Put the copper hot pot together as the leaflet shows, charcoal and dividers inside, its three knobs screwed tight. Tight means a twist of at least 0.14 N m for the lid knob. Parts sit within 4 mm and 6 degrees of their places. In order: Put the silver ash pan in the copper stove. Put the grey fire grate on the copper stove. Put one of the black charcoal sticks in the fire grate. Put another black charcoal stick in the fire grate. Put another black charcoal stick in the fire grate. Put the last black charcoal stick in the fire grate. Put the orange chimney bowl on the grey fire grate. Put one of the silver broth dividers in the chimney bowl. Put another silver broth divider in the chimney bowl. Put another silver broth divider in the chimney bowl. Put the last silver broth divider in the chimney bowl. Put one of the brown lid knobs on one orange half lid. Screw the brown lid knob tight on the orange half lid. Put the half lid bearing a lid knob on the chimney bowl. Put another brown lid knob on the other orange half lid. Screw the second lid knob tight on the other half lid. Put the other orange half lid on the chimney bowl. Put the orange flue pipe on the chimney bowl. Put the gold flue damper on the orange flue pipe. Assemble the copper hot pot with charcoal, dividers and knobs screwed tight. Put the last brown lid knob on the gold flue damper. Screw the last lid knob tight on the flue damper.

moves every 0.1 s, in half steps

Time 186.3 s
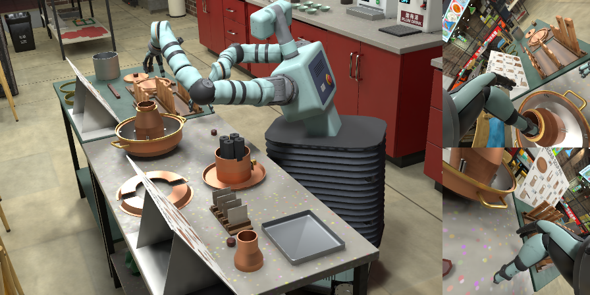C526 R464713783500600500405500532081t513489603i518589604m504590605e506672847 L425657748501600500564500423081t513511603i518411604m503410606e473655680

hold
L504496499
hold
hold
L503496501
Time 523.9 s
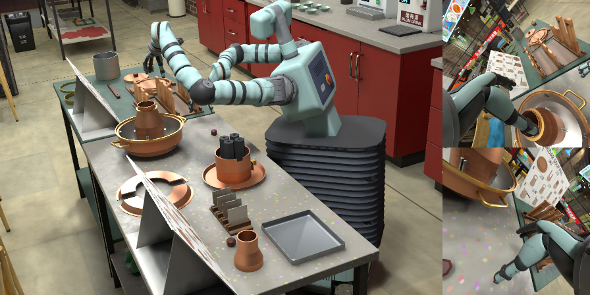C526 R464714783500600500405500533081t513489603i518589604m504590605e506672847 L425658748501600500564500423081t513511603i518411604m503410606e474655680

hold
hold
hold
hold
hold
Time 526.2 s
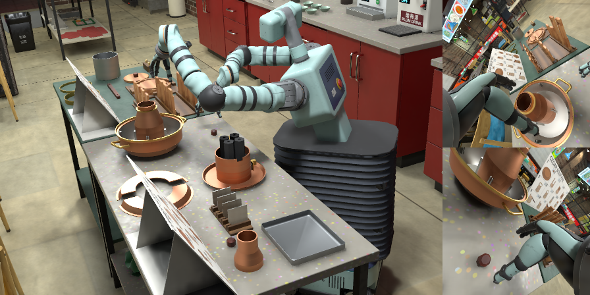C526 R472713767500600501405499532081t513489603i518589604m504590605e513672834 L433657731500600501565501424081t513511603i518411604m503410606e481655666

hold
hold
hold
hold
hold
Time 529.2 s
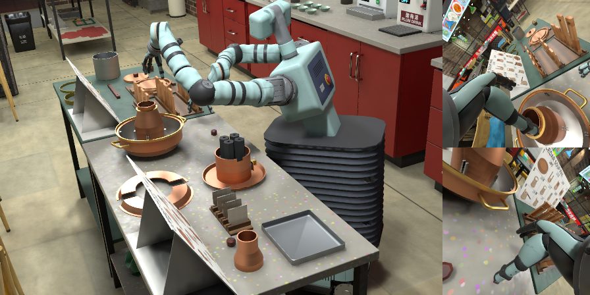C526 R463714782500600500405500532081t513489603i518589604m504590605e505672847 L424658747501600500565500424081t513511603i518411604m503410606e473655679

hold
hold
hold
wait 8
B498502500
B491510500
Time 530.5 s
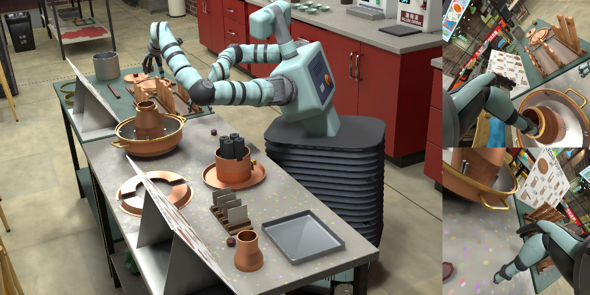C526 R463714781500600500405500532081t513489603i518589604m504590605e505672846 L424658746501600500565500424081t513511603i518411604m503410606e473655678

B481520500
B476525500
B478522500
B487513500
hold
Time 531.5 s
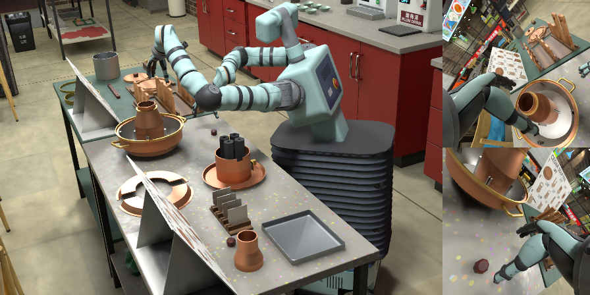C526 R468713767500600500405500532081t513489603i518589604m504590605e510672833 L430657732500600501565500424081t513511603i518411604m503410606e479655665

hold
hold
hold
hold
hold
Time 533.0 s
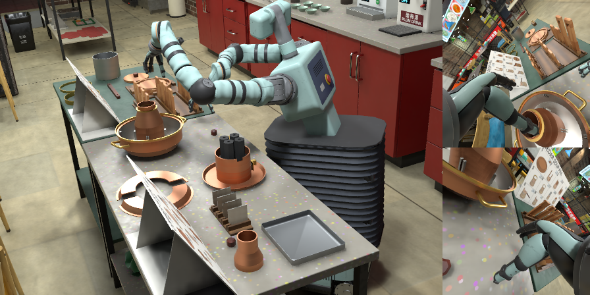C526 R464713782500600500405500532081t513489603i518589604m504590605e506671847 L425657747500600501564500424081t513511603i518411604m503410606e474655679

hold
hold
hold
hold
hold
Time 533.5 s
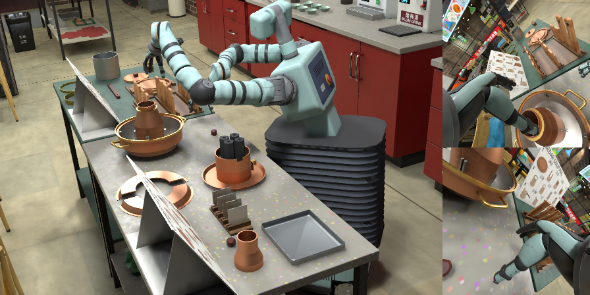C526 R464714783500600500405500532081t513489603i518589604m504590605e506672847 L425658748501600500564500424081t513511603i518411604m503410606e474655679

hold
hold
hold
hold
hold
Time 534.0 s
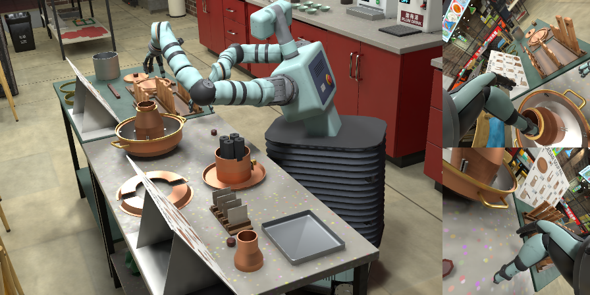C526 R464714782500600500405500532081t513489603i518589604m504590605e506672847 L425658747501600500564500424081t513511603i518411604m503410606e474655679

hold
hold
hold
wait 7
B499501500
B493507500
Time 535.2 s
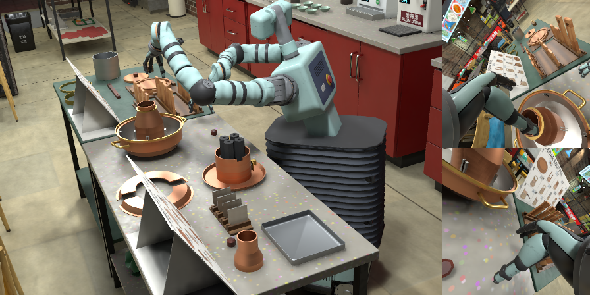C526 R464714782500600500405500532081t513489603i518589604m504590605e506672847 L425658747501600500564500424081t513511603i518411604m503410606e474655679

B483516500
B476522500
B476522500
B484514500
hold
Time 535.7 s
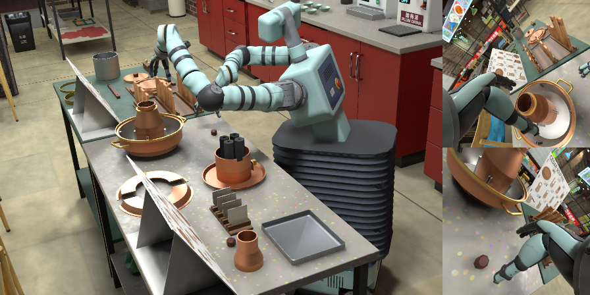C526 R471713767500600501405499532081t513489603i518589604m504590605e512672834 L432657732500600502564501424081t513511603i518411604m503410606e480655666

hold
hold
hold
hold
hold
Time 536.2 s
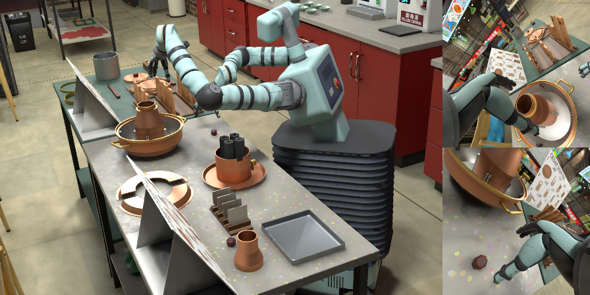C526 R470713769500600500405500532081t513489603i518589604m504590605e512672834 L431658734500600501564500424081t513511603i518411604m503410606e480655666

hold
hold
hold
hold
hold
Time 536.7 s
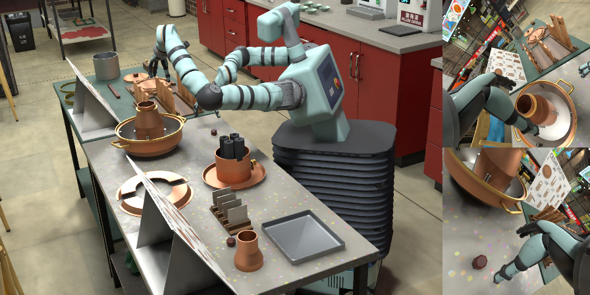C526 R470714769500600500405500532081t513489603i518589604m504590605e512672834 L431658734501600501564500424081t513511603i518411604m503410606e480655666

hold
hold
B505495500
B515486499
B523478499
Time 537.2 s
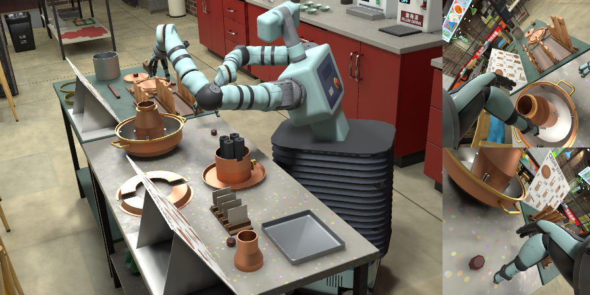C526 R469713772500600501405500532081t513489603i518589604m504590605e511672838 L430657737500600501564501424081t513511603i518411604m503410606e478655671

B524477499
B518484499
hold
hold
hold
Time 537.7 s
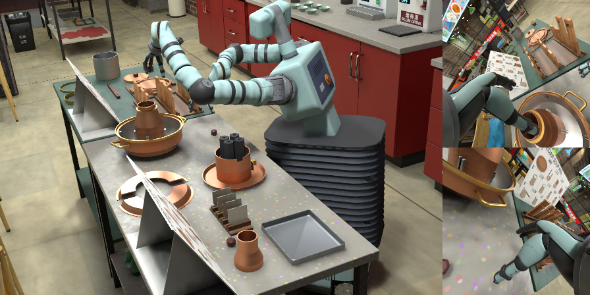C526 R464713783500600500405500533081t513489603i518589604m504590605e506671847 L425657748500600500564500423081t513511603i518411604m503410606e474655679

hold
hold
hold
hold
hold
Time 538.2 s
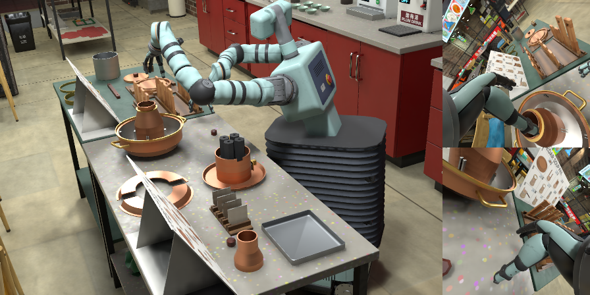C526 R464714783500600500406500533081t513489603i518589604m504590605e507672847 L425658748501600500564500423081t513511603i518411604m503410606e474655680

hold
hold
hold
hold
hold
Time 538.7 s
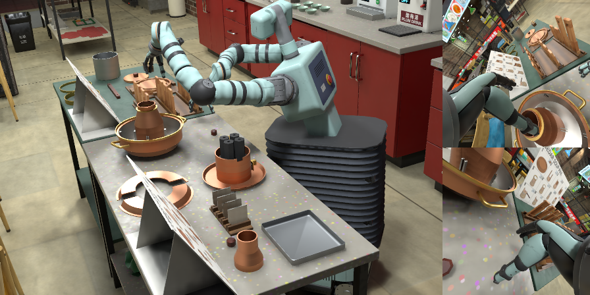C526 R464714783500600500405500533081t513489603i518589604m504590605e507672847 L425658748501600500564500423081t513511603i518411604m503410606e474655680

hold
hold
hold
hold
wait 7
B497503500
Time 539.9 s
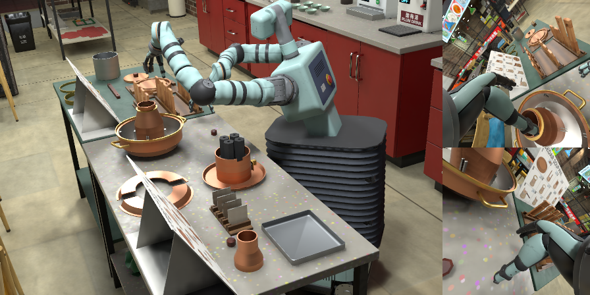C526 R464714782500600500405500533081t513489603i518589604m504590605e507672847 L425658748501600500564500423081t513511603i518411604m503410606e474655680

B488512500
B479521500
B475525500
B479522501
B489512501
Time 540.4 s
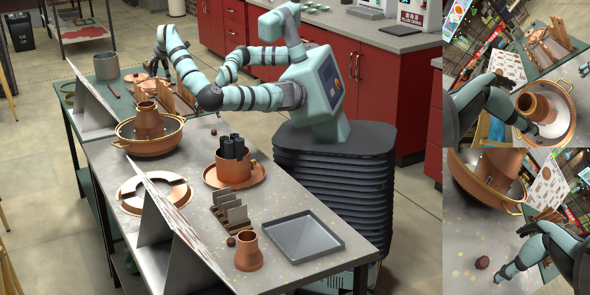C526 R470713766500600501405499532081t513489603i518589604m504590605e512672834 L432657731500600501564501423081t513511603i518411604m503410606e479655666

hold
hold
hold
hold
hold
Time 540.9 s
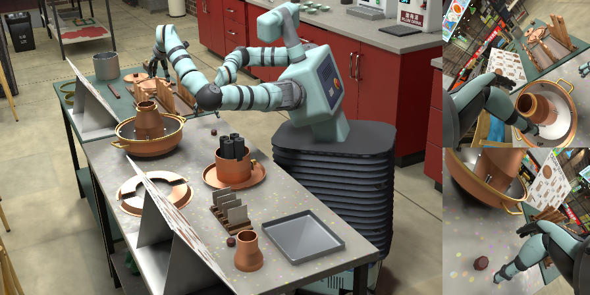C526 R470714768500600500405500532081t513489603i518589604m504590605e512672833 L431657733500600501564500423081t513511603i518411604m503410606e479655665

hold
hold
hold
hold
hold
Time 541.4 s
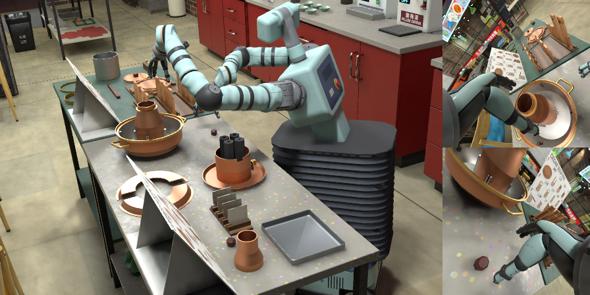C526 R469714768500600500405500533081t513489603i518589604m504590605e512672833 L431658734501600500564500423081t513511603i518411604m503410606e479655665

hold
hold
B501499500
B507492500
B517482501
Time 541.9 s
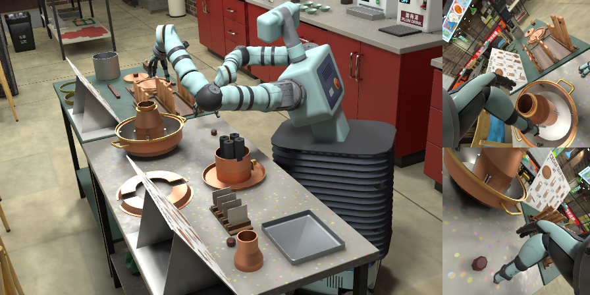C526 R469713770500600501405500532081t513489603i518589604m504590605e511672835 L430657735500600501564501423081t513511603i518411604m503410606e479655667

B524475501
B523475500
B515483500
R508492490
hold
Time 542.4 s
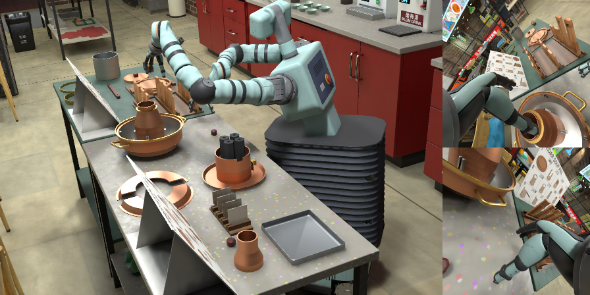C526 R464714783500600499405500532081t513489603i518589604m504590605e506672847 L426657748500600500564500424081t513511603i518411604m503410606e475655679

hold
hold
hold
hold
hold
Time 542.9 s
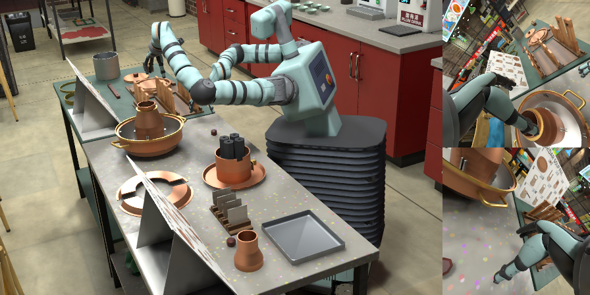C526 R464714783500600500405500532081t513489603i518589604m504590605e507672847 L425658748501600500564500424081t513511603i518411604m503410606e474655680

hold
hold
hold
hold
hold
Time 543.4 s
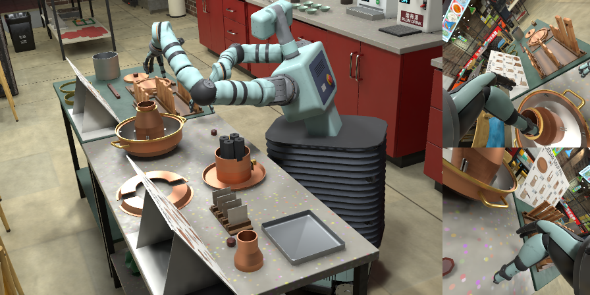C526 R464714782500600500405500532081t513489603i518589604m504590605e507672847 L425658747501600500564500424081t513511603i518411604m503410606e474655679

hold
hold
hold
hold
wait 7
B499501500
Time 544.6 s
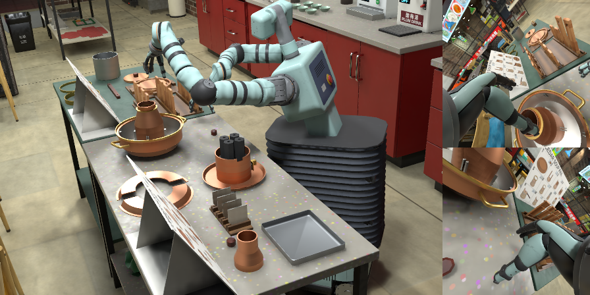C526 R464714782500600500405500532081t513489603i518589604m504590605e507672847 L426658747501600501564500424081t513511603i518411604m503410606e474655679

B494507500
B485517499
B478524499
B478524500
B486516500
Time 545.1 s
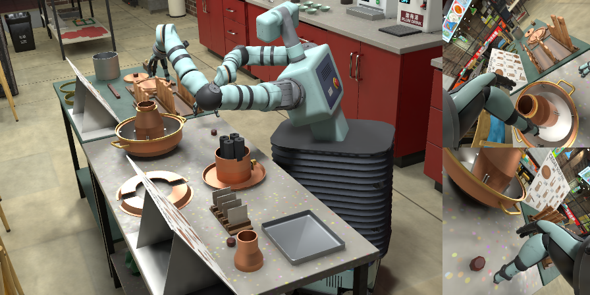C526 R469713768500600501405499532081t513489603i518589604m504590605e511672835 L431657733500600501564501423081t513511603i518411604m503410606e479655668

hold
hold
hold
hold
hold
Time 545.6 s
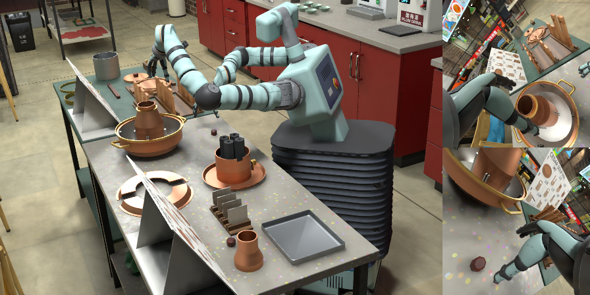C526 R469714770500600499405500533081t513489603i518589604m504590605e511672834 L430658735501600500564500423081t513511603i518411604m503410606e479655666

hold
hold
hold
hold
hold
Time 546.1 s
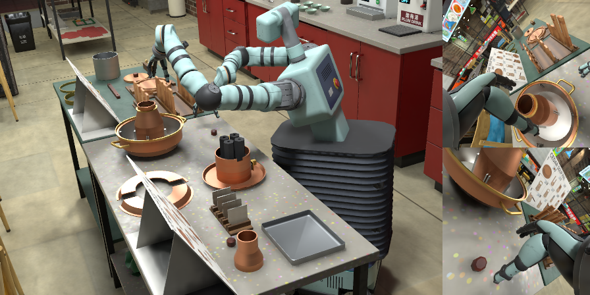C526 R469714769500600500405500533081t513489603i518589604m504590605e511672834 L430658735501600500564500423081t513511603i518411604m503410606e479655666

hold
hold
hold
B505494500
B515483500
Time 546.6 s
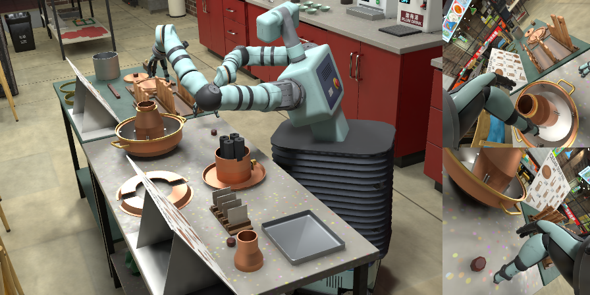C526 R468713770500600501405500532081t513489603i518589604m504590605e511672835 L430657735500600501564501423081t513511603i518411604m503410606e478655668

B522475500
B522475500
B515482500
hold
hold
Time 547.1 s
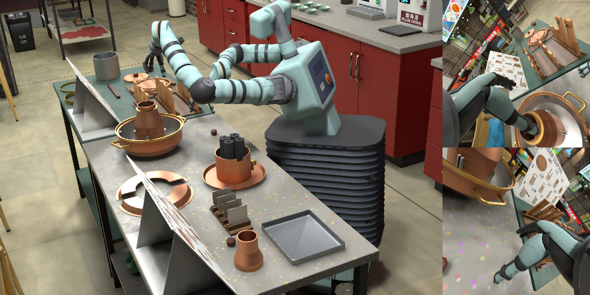C526 R464714784500600499405500532081t513489603i518589604m504590605e507672848 L426658749501600500564500423081t513511603i518411604m503410606e475655680

hold
hold
hold
hold
hold
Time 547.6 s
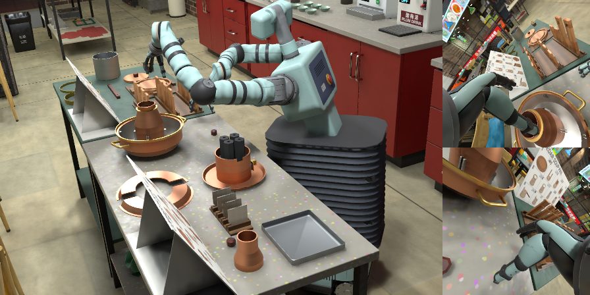C526 R464714783500600500405500533081t513489603i518589604m504590605e507672848 L425658749501600500564500423081t513511603i518411604m503410606e474655680

hold
hold
hold
hold
hold
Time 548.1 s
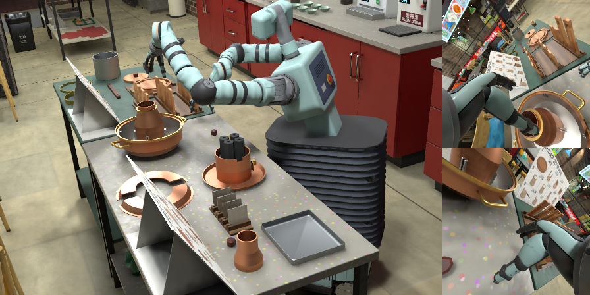C526 R464714783500600500405500532081t513489603i518589604m504590605e507672848 L426658748501600500564500423081t513511603i518411604m503410606e474655680

hold
hold
hold
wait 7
B499501500
B493508500
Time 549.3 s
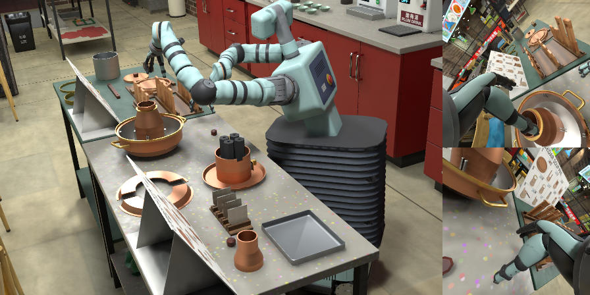C526 R464714783500600500405500532081t513489603i518589604m504590605e507672847 L426658748501600500564500423081t513511603i518411604m503410606e474655680

B484519501
B479525501
B480524501
B487515500
hold
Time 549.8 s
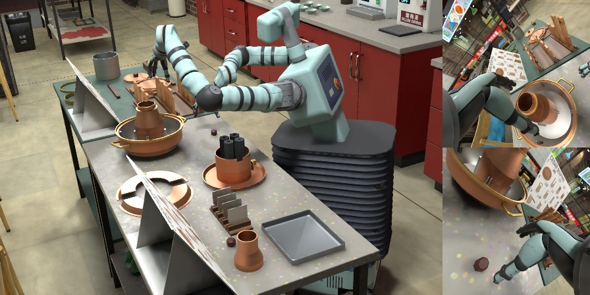C526 R469713767500600501405499532081t513489603i518589604m504590605e511672834 L431657731500600502565501424081t513511603i518411604m503410606e479655666

hold
hold
hold
hold
hold
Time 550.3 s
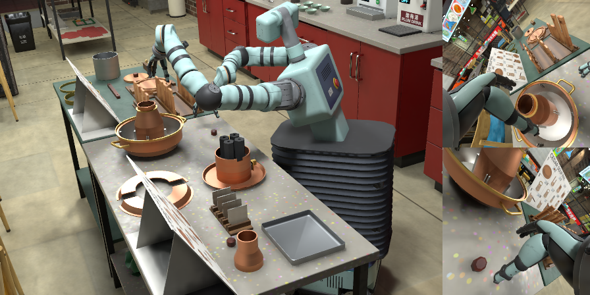C526 R469714769500600500405500532081t513489603i518589604m504590605e511672834 L430658734500600501564500424081t513511603i518411604m503410606e479655666

hold
hold
hold
hold
hold
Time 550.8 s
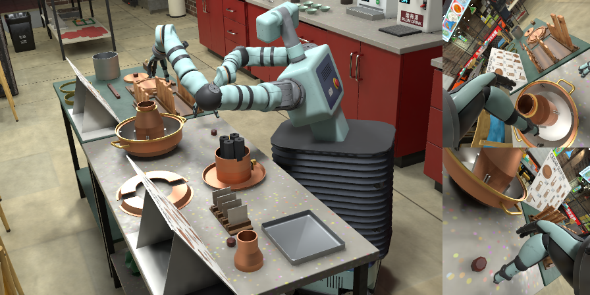C526 R469714769500600500405500532081t513489603i518589604m504590605e511672834 L430658734501600500564500424081t513511603i518411604m503410606e479655666

hold
B501499500
B506493500
B516483499
B523476499
